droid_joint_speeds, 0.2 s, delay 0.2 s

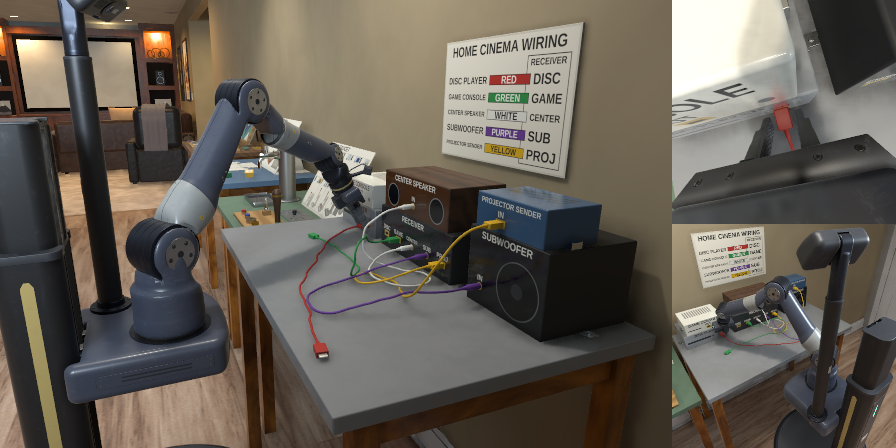R joints -30 44 69 -20 45 41, 625 260 42, 47 -1 -88, -1 -100 1, 33. Torso joints 378. Base. Camera 31 -1000 420, 36 89 -26, 93 -38 -1

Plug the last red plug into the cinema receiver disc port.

[-0.04, -0.29, 0.26, -0.09, 0.11, 0.23, 0.70, 0.000, 0.000, 0.000, 0.00]
